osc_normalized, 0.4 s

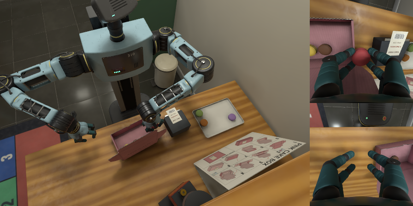R 340 -289 941, 0 13 -99, 0 99 13, 29, tips 18 -23 131, 19 23 132, -19 23 131, -19 -23 132. L 401 47 918, -3 19 -98, -13 97 19, 27, tips 19 22 130, 19 -22 131, -19 -22 131, -19 20 131. Base. Camera 701 -85 1795, -42 18 -89, 37 93 2

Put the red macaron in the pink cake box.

[0.000, -0.002, 0.000, 0.000, 0.000, 0.000, 0.48, 0.000, 0.000, 0.000, 0.000, 0.000, 0.000, 0.000, 0.000, 0.000, 0.000, 0.000, 0.000, 0.131, -0.298, -0.382, 0.000, 0.000, 0.000, 0.77, 0.000, 0.000, 0.000, 0.000, 0.000, 0.000, 0.000, 0.000, 0.000, 0.000, 0.000, 0.000, 0.000, 0.000, 0.000]
